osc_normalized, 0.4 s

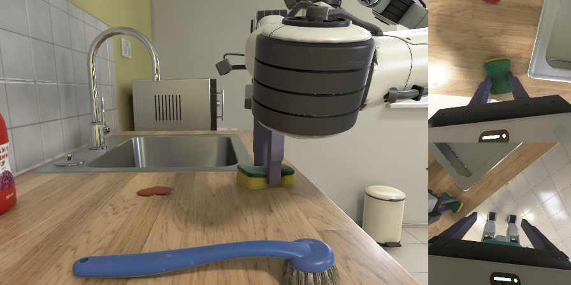R 366 68 1104, 0 0 -100, 0 -100 0, 128. L 351 309 931, 1 0 -100, 86 -50 0, 48. Camera 50 750 1085, 70 -70 -18, -71 -71 -1

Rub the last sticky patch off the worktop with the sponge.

[0.000, -0.001, 0.000, 0.000, 0.000, 0.000, -1.00, 0.070, 0.107, 0.124, 0.000, 0.000, 0.000, 0.28]
